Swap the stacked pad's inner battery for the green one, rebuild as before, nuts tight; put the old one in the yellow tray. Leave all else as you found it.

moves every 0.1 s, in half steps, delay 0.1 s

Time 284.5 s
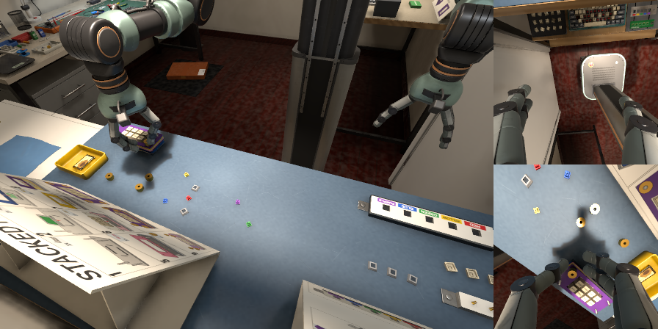C548 R432600359500600500414500449021t500481646i512518646m488518646e462546432 L596603368500600501412499548126t500575645i512426647m488426647e633530436

R504498479500396500500
R504498479498398500500
R505500481498398500500
R505498481500398500500
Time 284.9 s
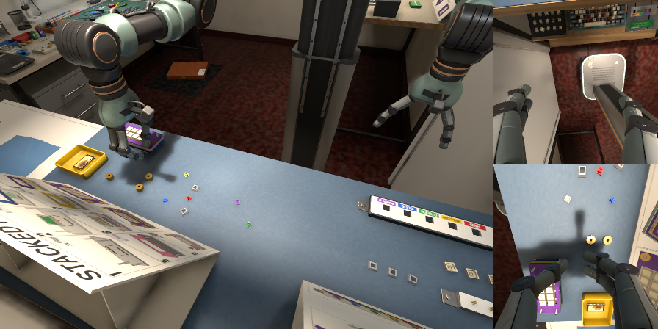C548 R433600354500600500474500403021t500481646i512518646m488518646e463546427 L596603368500600501412499548126t500575645i512426647m488426647e633530436

R503498481500396500500
R503498481500400500500
R505498481500400500500
R503500485500406500500
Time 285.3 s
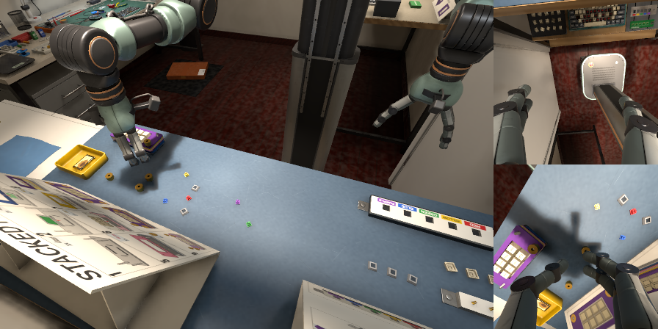C548 R434600349500600500548500412021t500481646i512518646m488518646e465545422 L596603368500600501412499548126t500575645i512426647m488426647e633530436

R502504487498418502500
R503514491498444500500
R503520493500472500500
R501528496500488500500
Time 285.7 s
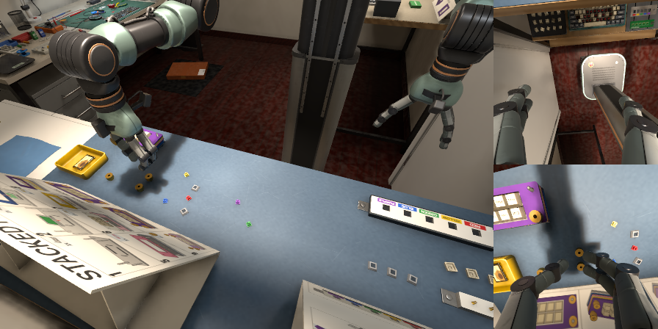C548 R434601346500600500589500454021t500481646i512518646m488518646e466545419 L596603368500600501412499548126t500575645i512426647m488426647e633530436

R502530498
R500518502
hold
hold
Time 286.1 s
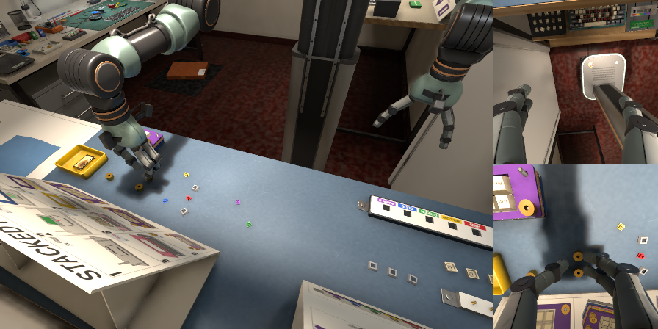C548 R434607345500600500591500459021t500481646i512518646m488518646e467545418 L596603368500600501412499548126t500575645i512426647m488426647e633530436

hold
hold
hold
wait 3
R502514502
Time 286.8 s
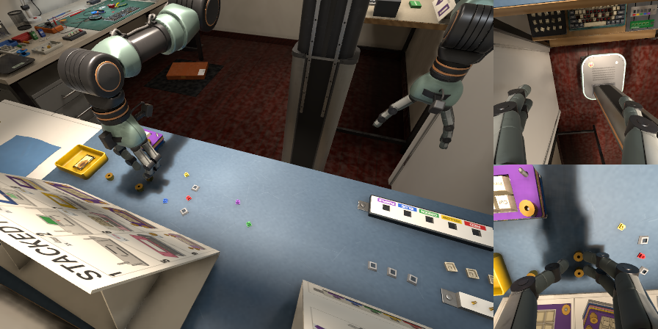C548 R434607345500600500591500459021t500481646i512518646m488518646e467545418 L596603368500600501412499548126t500575645i512426647m488426647e633530436

R502530502
R502530500
R502520500
R502510502
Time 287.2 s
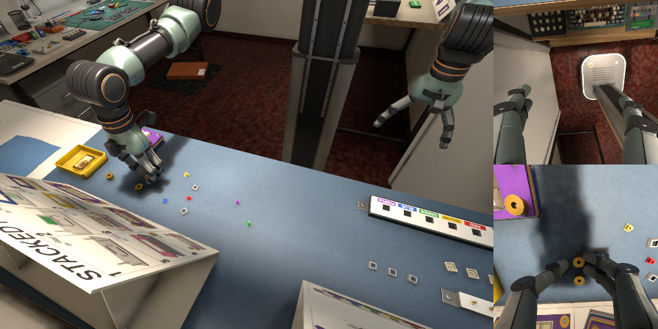C548 R434613345500600500591500459021t500481646i512518646m488518646e467545417 L596603368500600501412499548126t500575645i512426647m488426647e633530436

hold
hold
hold
Rt500504500i500496500m500497500
Rt500505500m500496500
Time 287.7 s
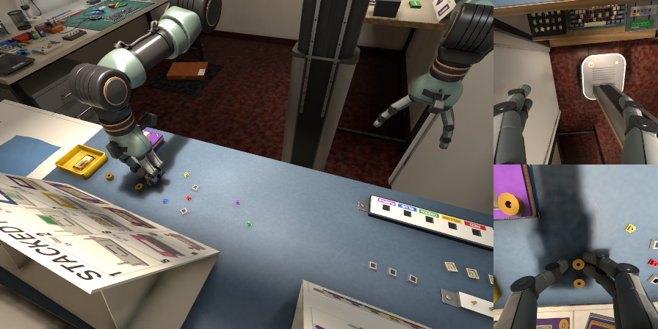C548 R435614345500600500591500459020t500481646i512518646m488518646e467545417 L596603368500600501412499548126t500575645i512426647m488426647e633530436

Rt500505500i500496500m500496500
Rt500505500i500495500m500496500
Rt500505500m500496500
Rt500505500i500495500m500496500
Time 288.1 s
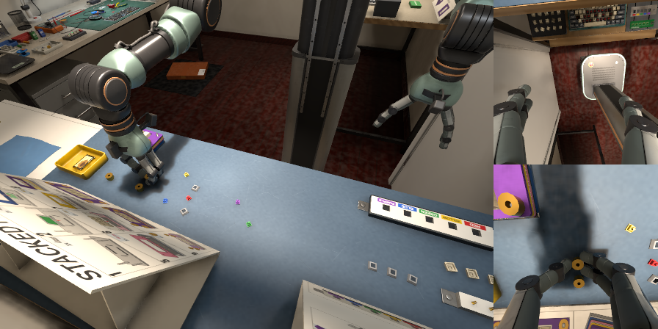C548 R435614345500600500591500459010t500486646i512514647m488514646e467545417 L596603368500600501412499548126t500575645i512426647m488426647e633530436

Rt500503499i500498500m500499500
Rt500508496i500494497m500495497
Rt500513493i500490495m500490495
Rt500515493i500489495m500489495
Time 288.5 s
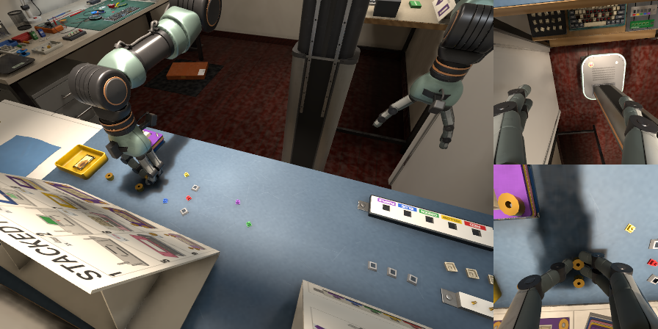C548 R435614345500600500591500459007t500488645i512512647m488513646e467545417 L596603368500600501412499548126t500575645i512426647m488426647e633530436

Ri500489495m500489496
hold
hold
R500478502
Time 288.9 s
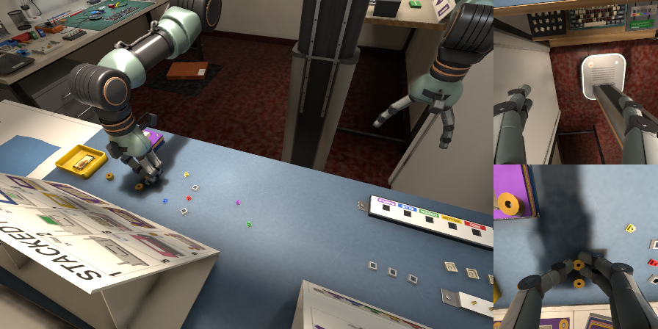C548 R435614345500600500591500459006t500489645i512512646m488512646e467545417 L596603368500600501412499548126t500575645i512426647m488426647e633530436

R500458502
R500448502
R501446504500498500500
R500452514500484500500
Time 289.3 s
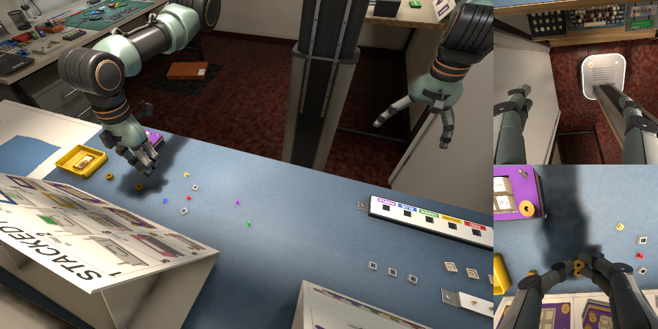C548 R435605345500600500591500459006t500489645i512512646m488512646e467545418 L596603368500600501412499548126t500575645i512426647m488426647e633530436

R499466531502464500500
R499480553502436500500
R498492571500412500500
R498498582500400500500
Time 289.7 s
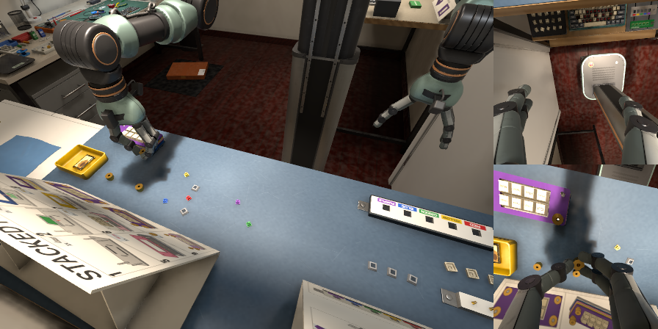C548 R434599353500600500600500495006t500489645i512512646m488512646e465546424 L596603367500600501412499548126t500575645i512426647m488426647e633530436

R499498584500396500500
R500500581500396500500
R500500571500408500500
R499506553500432500500
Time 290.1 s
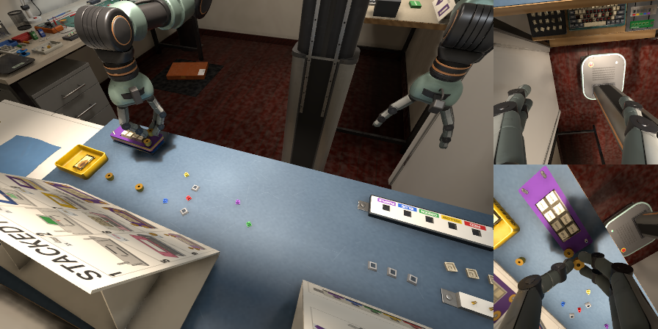C548 R434599371499600500576501565006t500489645i512512646m488512646e460545444 L596602368500600501412499548126t500575645i512426647m488426647e633530436

R499512531500460500500
R500516512502484500500
R500514502502496500500
R502508500
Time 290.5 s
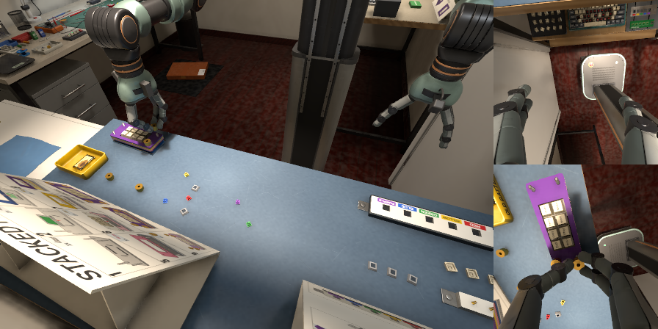C548 R433602377500600500556500583006t500489645i512512646m488512646e458543452 L596602368500600501412499548126t500575645i512426647m488426647e633530436

R502502500
hold
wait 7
R502500500
R502502500
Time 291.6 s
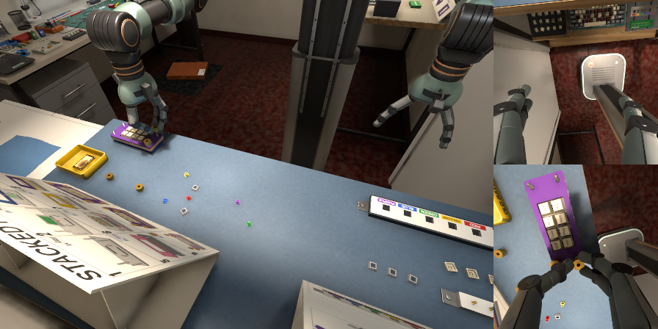C548 R434602377500600500556500583006t500489645i512512646m488512646e458543452 L596602368500600501412499548126t500575645i512426647m488426647e633530436

R500502502
R500502502
R500504502
R502506500
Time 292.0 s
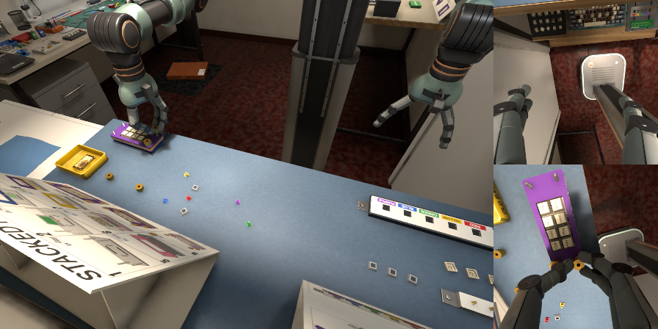C548 R434603377500600500556500583006t500489645i512512646m488512646e459543452 L596603368500600501412499548126t500575645i512426647m488426647e633530436

R502506500498500500500
R500504500
R500506502
R500506502
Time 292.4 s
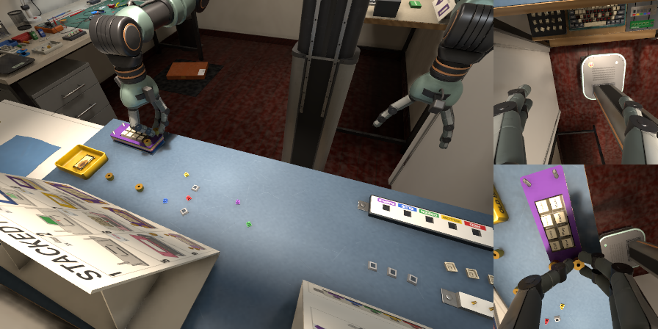C548 R434605377500600500556501583006t500489645i512512646m488512646e459543452 L596603368500600501412499548126t500575645i512426647m488426647e633530436

hold
R502502502
hold
hold
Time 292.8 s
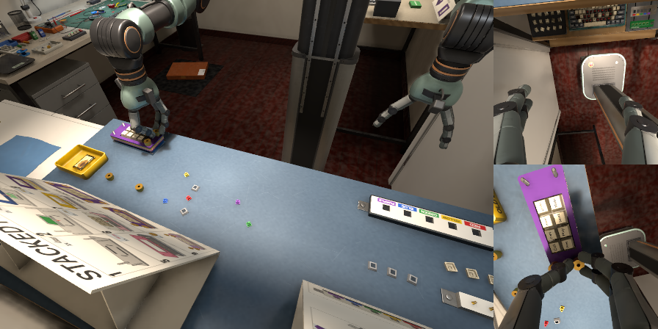C548 R434606377500600500556500583006t500489645i512511646m488512646e460544452 L596603368500600501412499548126t500575645i512426647m488426647e633530436

hold
R500498502500508500500
R500498502500548500500
R500498502500590500500
